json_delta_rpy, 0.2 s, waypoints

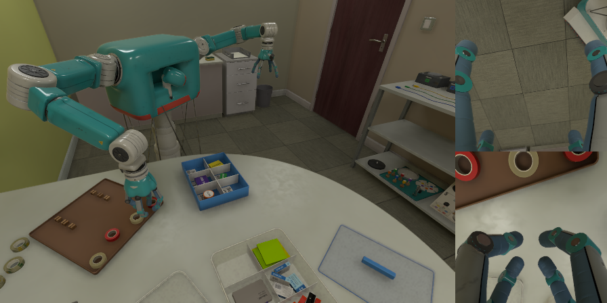R 470 -481 115, 3 0 -100, 80 60 2, 27, tips 0 -20 123, 20 0 123, 0 20 123, -20 0 123. L 363 455 275, 0 0 -100, 0 -100 0, 126, tips 0 73 123, 73 0 123, 0 -73 123, -73 0 123. Base. Camera 937 -741 645, -47 68 -56, 82 57 0

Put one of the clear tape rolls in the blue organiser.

{"right": {"position": {"x": -14.8, "y": -59.9, "z": -2.3}, "rotation": {"roll": -0.2, "pitch": 0.5, "yaw": 6.5}, "grip": 0.21, "thumb": {"thumb_x": 0.0, "thumb_y": 0.1, "thumb_z": 0.0}, "index": {"index_x": -0.1, "index_y": 0.0, "index_z": 0.1}, "middle": {"middle_x": 0.0, "middle_y": 0.3, "middle_z": 0.3}, "ring": {"ring_x": 0.4, "ring_y": 0.0, "ring_z": 0.4}}, "left": {"position": {"x": 0.2, "y": 0.3, "z": 0.5}}}
